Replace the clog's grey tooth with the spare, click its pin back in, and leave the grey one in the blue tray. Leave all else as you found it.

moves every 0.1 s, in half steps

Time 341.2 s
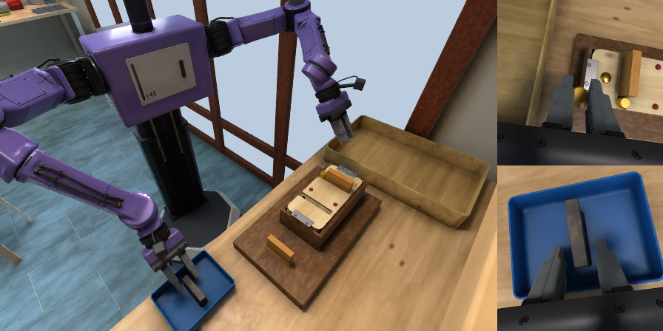C544 R454663315543579457430500429041e369562346 L566622400542581459430500429019e538565506

R512404523
R547406535
R584424544500500500503
R616444551
R631460553498500500500
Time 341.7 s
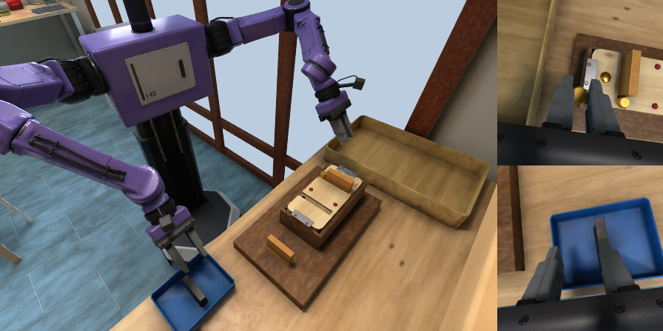C544 R463647321544579457430500429044e374551350 L566622400542581459430500429019e538564506

R637470556
R639472556498500498500
R639472556498500498500
R637472556498500498503
R631474553
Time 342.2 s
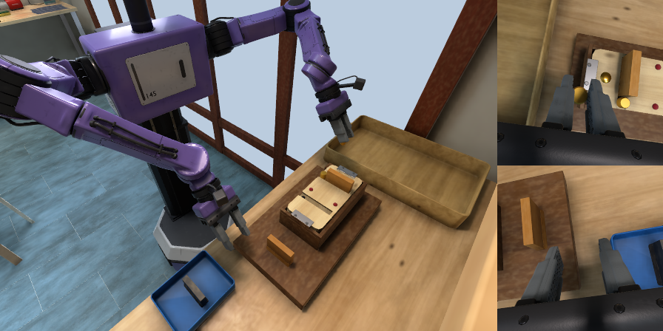C544 R489642331544579456430499429047e396551354 L566622400542581459430500429019e538564506

R616478545498500498500
R591482537
R562488526
hold
hold
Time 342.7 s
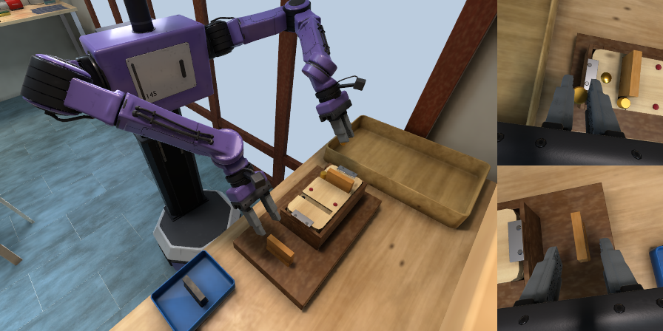C544 R506639338544578456430499429047e409553360 L566622400542581459430500429019e538564506

hold
R502498500
hold
hold
R502516498500500500497
R503536494500500500493e514518501
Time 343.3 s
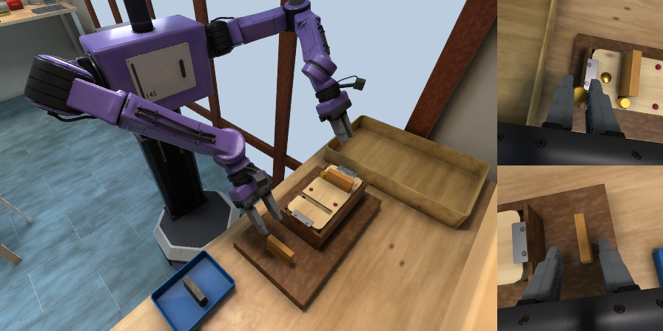C544 R507639338544578456430499429039e410554360 L566622400542581459430500429019e538564506

R507566491e522540500
R509584489500500498497e528552501
R509586489
R509574493500500500492
R505550494
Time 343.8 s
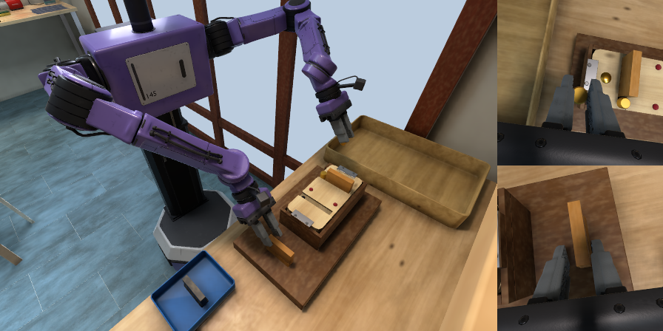C544 R508653336544578456430500429029e414562360 L566622400542581459430500429019e538564506

R502530498
hold
R500506500
hold
R500500500500500498472
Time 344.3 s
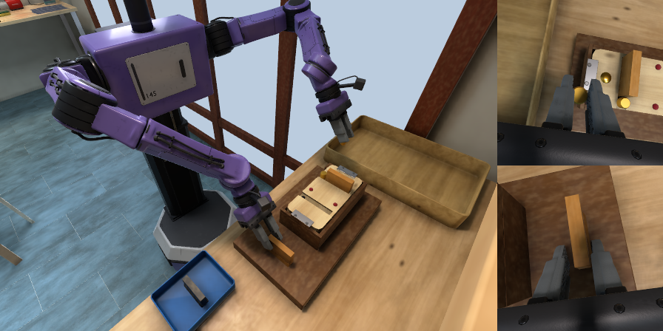C544 R509656336544578456430499429029e416565361 L566622400542581459430500429019e538564506

hold
hold
hold
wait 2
R498484500
R498464502
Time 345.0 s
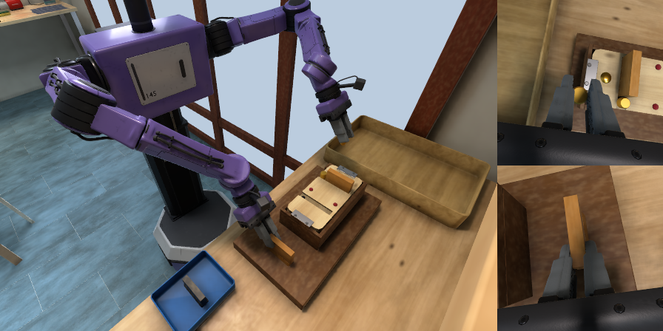C544 R509655336545578456430500429015e415565360 L566622400542581459430500429019e538564506

R496430504
R495402510
R495388532
R496390558
R499416594
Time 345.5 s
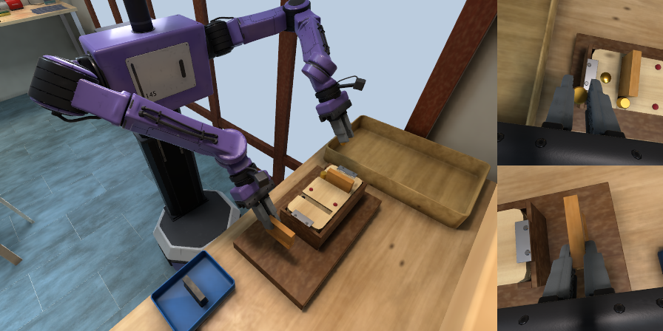C544 R508640339545577456430500429015e411554361 L566622400542581459430500429019e538564506

R502448623
R504476641
R506490649e541466556
R508500647
R512506642
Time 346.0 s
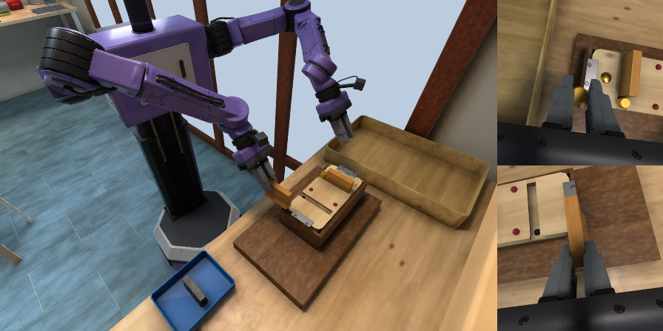C544 R509633367545578456430500429015e416546369 L566622400542581459430500429019e538565506

R527518615
R540532586
R547538555
R545536534
R530524519
